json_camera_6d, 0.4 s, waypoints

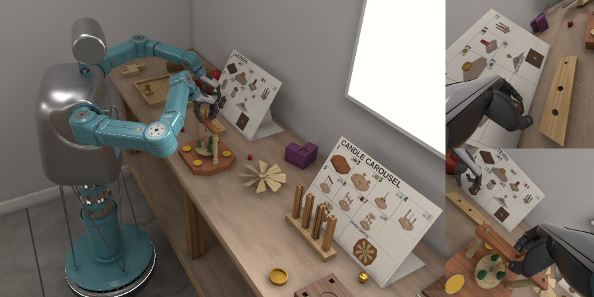R -70 -122 1664, -1 81 59, 88 -27 38, 23, tips 15 27 124, 24 66 125, 7 66 125. L -53 -242 2026, 0 81 59, -99 -8 10, 23, tips 15 -20 124, 15 -74 125, 6 -43 74. Base. Camera 1084, 0 -81 -59
{"right": {"position": [-0.070, -0.122, 1.664], "rotation": [-0.471, -0.520, 0.713, 0.882, -0.271, 0.385], "gripper": 0.023, "thumb": [0.015, 0.027, 0.124], "index": [0.024, 0.066, 0.125], "middle": [0.007, 0.066, 0.125]}, "left": {"position": [-0.053, -0.242, 2.026], "rotation": [-0.126, 0.583, -0.803, -0.992, -0.076, 0.100], "gripper": 0.023, "thumb": [0.015, -0.020, 0.124], "index": [0.015, -0.074, 0.125], "middle": [0.006, -0.043, 0.074]}, "base": [0.000, 0.000, 0.000]}

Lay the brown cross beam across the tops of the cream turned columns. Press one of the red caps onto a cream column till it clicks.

{"right": {"position": [-0.069, -0.118, 1.667], "rotation": [-0.471, -0.520, 0.713, 0.882, -0.271, 0.385], "gripper": 0.008, "thumb": [0.015, 0.034, 0.123], "index": [0.024, 0.062, 0.125], "middle": [0.006, 0.062, 0.124]}, "left": {"position": [-0.053, -0.242, 2.026], "rotation": [-0.126, 0.583, -0.802, -0.992, -0.076, 0.100], "gripper": 0.023, "thumb": [0.015, -0.021, 0.124], "index": [0.015, -0.074, 0.125], "middle": [0.006, -0.044, 0.074]}, "base": [0.000, 0.000, 0.000]}
